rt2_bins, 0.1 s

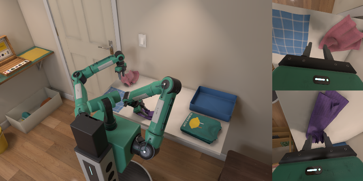R 399 -61 815, 37 -47 -80, 90 40 18, 40. L 631 298 890, 1 1 -100, 100 -4 1, 41. Base. Camera -604 -609 1952, 66 41 -63, 49 -87 -5

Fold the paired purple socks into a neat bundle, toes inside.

0 125 135 136 128 128 128 163 128 128 128 128 128 128 161 128 128 128
